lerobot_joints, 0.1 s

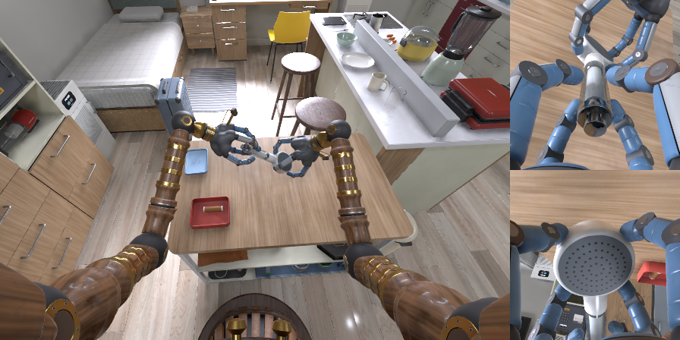R joints 22 23 -26 94 46 -98 -120, 721 -102 116, 16 58 -80, -75 59 29, 87, tips 0 -55 179, 55 -3 178, 2 52 177, -52 -1 178. L joints 26 26 -31 96 66 -93 97, 706 31 204, 10 -81 -57, -35 -57 75, 46, tips 0 33 179, 32 0 179, 0 -33 179, -32 0 179. Torso joints 404. Base. Head 2 53. Camera 112 2 861, 60 2 -80, 3 -100 0
{"right_j1.pos": 22.1, "right_j2.pos": 23.4, "right_j3.pos": -25.9, "right_j4.pos": 94.3, "right_j5.pos": 45.5, "right_j6.pos": -97.7, "right_j7.pos": -120.1, "right_grip.pos": 44, "right_thumb_x.pos": 0.0, "right_thumb_y.pos": -54.7, "right_thumb_z.pos": 178.5, "right_index_x.pos": 54.6, "right_index_y.pos": -2.6, "right_index_z.pos": 177.9, "right_middle_x.pos": 1.8, "right_middle_y.pos": 51.8, "right_middle_z.pos": 177.1, "right_ring_x.pos": -51.9, "right_ring_y.pos": -0.6, "right_ring_z.pos": 177.6, "left_j1.pos": 25.6, "left_j2.pos": 25.5, "left_j3.pos": -31.5, "left_j4.pos": 96.2, "left_j5.pos": 66.2, "left_j6.pos": -92.5, "left_j7.pos": 97.3, "left_grip.pos": 23, "left_thumb_x.pos": 0.0, "left_thumb_y.pos": 32.5, "left_thumb_z.pos": 178.9, "left_index_x.pos": 32.0, "left_index_y.pos": -0.3, "left_index_z.pos": 179.0, "left_middle_x.pos": 0.2, "left_middle_y.pos": -32.7, "left_middle_z.pos": 179.0, "left_ring_x.pos": -32.3, "left_ring_y.pos": -0.3, "left_ring_z.pos": 178.9, "t1.pos": 404.2, "forward.pos": 0.0, "left.pos": 0.0, "turn_left.pos": 0.0, "pan.pos": 1.7, "tilt.pos": 52.6}

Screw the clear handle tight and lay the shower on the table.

{"right_j1.pos": 22.1, "right_j2.pos": 23.4, "right_j3.pos": -25.9, "right_j4.pos": 94.3, "right_j5.pos": 45.7, "right_j6.pos": -97.7, "right_j7.pos": -120.2, "right_grip.pos": 37, "right_thumb_x.pos": -1.0, "right_thumb_y.pos": -28.9, "right_thumb_z.pos": 170.2, "right_index_x.pos": 16.5, "right_index_y.pos": 0.1, "right_index_z.pos": 163.9, "right_middle_x.pos": 1.9, "right_middle_y.pos": 13.6, "right_middle_z.pos": 160.1, "right_ring_x.pos": -12.9, "right_ring_y.pos": -1.6, "right_ring_z.pos": 160.6, "left_j1.pos": 23.6, "left_j2.pos": 24.9, "left_j3.pos": -28.8, "left_j4.pos": 96.6, "left_j5.pos": 64.8, "left_j6.pos": -93.5, "left_j7.pos": 121.2, "left_grip.pos": 23, "left_thumb_x.pos": 0.0, "left_thumb_y.pos": 32.8, "left_thumb_z.pos": 179.0, "left_index_x.pos": 31.5, "left_index_y.pos": -0.3, "left_index_z.pos": 178.5, "left_middle_x.pos": 0.2, "left_middle_y.pos": -32.5, "left_middle_z.pos": 179.0, "left_ring_x.pos": -31.9, "left_ring_y.pos": -0.4, "left_ring_z.pos": 178.7, "t1.pos": 404.3, "forward.pos": 0.1, "left.pos": 0.0, "turn_left.pos": 0.0, "pan.pos": 1.8, "tilt.pos": 52.5}
